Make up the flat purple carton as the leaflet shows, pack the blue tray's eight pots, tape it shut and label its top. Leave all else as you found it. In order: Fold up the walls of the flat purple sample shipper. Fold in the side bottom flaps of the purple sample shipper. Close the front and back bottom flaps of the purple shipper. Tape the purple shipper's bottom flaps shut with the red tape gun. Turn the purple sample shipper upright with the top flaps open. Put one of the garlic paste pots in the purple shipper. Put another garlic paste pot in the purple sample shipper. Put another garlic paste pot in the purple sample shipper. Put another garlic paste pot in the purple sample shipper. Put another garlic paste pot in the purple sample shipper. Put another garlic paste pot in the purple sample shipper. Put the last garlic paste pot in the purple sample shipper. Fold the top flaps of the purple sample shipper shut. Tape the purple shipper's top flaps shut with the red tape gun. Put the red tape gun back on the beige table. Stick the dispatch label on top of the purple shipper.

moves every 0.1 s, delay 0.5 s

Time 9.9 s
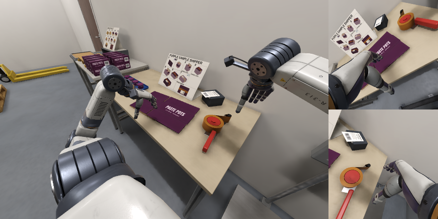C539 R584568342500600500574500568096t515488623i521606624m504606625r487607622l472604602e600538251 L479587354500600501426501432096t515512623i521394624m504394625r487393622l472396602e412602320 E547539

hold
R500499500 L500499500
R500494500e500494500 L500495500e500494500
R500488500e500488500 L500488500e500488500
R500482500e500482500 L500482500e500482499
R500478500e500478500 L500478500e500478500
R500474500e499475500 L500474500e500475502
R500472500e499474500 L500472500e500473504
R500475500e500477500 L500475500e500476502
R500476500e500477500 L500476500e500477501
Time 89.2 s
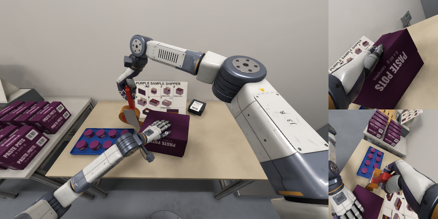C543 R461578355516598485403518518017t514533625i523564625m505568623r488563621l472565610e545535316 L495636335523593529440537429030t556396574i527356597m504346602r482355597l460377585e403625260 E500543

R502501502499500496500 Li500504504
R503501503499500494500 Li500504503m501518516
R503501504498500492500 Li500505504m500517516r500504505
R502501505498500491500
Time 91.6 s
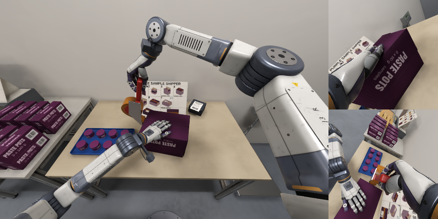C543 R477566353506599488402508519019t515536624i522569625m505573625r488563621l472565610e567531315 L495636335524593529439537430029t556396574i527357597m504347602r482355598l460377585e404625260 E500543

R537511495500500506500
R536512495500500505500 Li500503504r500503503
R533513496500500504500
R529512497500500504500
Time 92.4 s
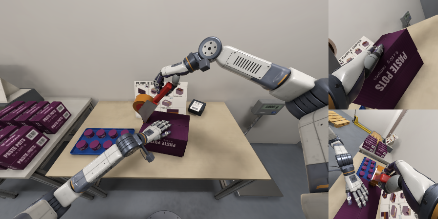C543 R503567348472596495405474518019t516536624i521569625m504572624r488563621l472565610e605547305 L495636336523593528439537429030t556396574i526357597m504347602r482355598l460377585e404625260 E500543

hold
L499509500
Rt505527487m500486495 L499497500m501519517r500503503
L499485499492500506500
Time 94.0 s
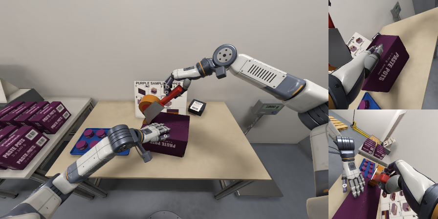C543 R511569347466594496407467518019t517535623i521568625m504571624r488563621l472565610e612552299 L490625319509599509433513427027t556396574i527357597m505353608r483355598l460377585e403620269 E500543

R535505502495499499500 Lm501506509r500504505
R536505500496500500500 Li501504505m502508510r500505507
R536505497497500500500 Li501505506m502507509r500506507
R535506495499500500500 Li501506507m502509511
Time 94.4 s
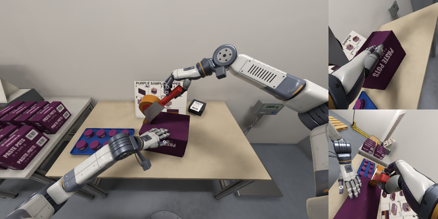C543 R511569347466594495407467518019t516535624i521568625m504571624r488563621l472565610e613552299 L490632318510599511433515428033t556396574i526354594m503342596r482352594l460378585e400621263 E500543

R535506494500499500500 L500509500i501506507r500506507
R534506495500500500500 Li501506507m502508510
R530505496499500500500e513499483 Li501507508m502510512r500506507
R523505497 Lm503511513r500507508
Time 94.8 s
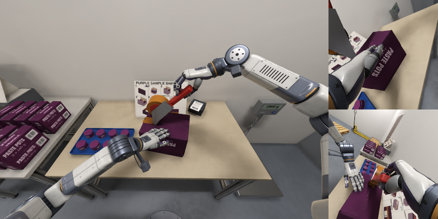C543 R523569346463592491408465519019t516535624i521568625m504570624r488563621l472565610e619554293 L490632318511599513433517428034t556396574i526353592m503341595r482352593l460378585e399622261 E500543

R512504499 Li501507508m503512513
Lm503512513r501507508
R501503502 Li500507507
R501503502500500498500t503529488m501488496
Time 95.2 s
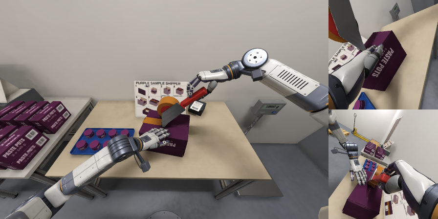C543 R536570344460591491409462519019t516535624i521568625m504570624r488563621l472565610e626557285 L490632318511598513433517428033t556396574i527355594m503342597r482353595l460378585e399622261 E500543

Li500506506m502511512r500506506
Lm502512512
R511503501
R525505501499499498500
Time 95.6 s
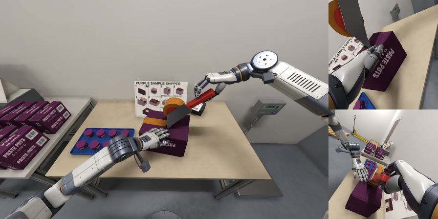C543 R542571343459591490410461519019t517535624i521568625m504570624r488563621l472565610e628557281 L490632318512598514433518428031t556396574i527356597m504344599r483355597l460378585e399622261 E500543

R537506499500499499500 Lm502513513
R540507497500499500500 Lr499505505
R542507495500500500500 Li499505505
R541507494500500500500 Lm502513513
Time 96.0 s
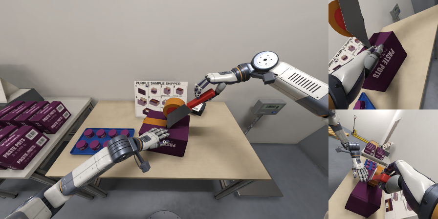C543 R542571343458590490410461519018t516535624i522568625m504570624r488563621l472565610e629557281 L490632318512598514433518428030t556396574i527357597m504345600r483356598l460378585e399622261 E500543

R537506494500500500500e510497479 Lm502514513
R533506495 Lm502514514
R522504497500500498500 Li499505506r499504505
Lm502514514
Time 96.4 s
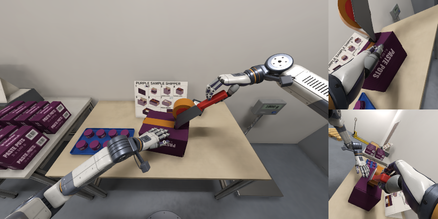C543 R556572341456589490411458518019t516535624i522568625m504570624r488563621l472565610e632559275 L490632318512598514433519428030t556396574i527357597m505345600r483356598l460378585e399622261 E500543

R501503502 Li499504505
Lm502515514r499504504
Li499504504
R501504502500500502500 Li499505505r499503503
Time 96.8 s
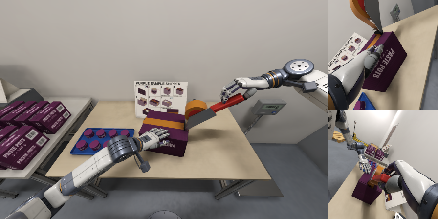C543 R570573339453588491413455518019t516535624i522568625m504570624r488563621l472565610e636559267 L490632318512598514433519428030t556396574i527358598m504346601r483356598l460378585e399622261 E500543

R505507501502500512500 Li500503503r499503503
R509508501503500519500 Lm503515515
R509507501503500519500t502529487 Lr500503503
R506504502503500516500 Lm503516515
R504504502503500514500e499520495
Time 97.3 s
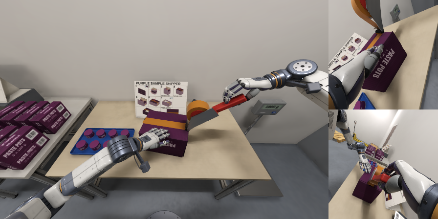C543 R571573338453588491413455518019t516535624i522568625m504570624r488563621l472565610e637559266 L490632318512598514433519428030t556396574i527357598m504346601r482356598l460378585e399622261 E500543

R504504501503500514500e496533497
R506506500503500516500e492545497 Li499503503m502517515
R507506501503500519500e488549497 Lm502517516r499503503
R510506500503500519500e486547497
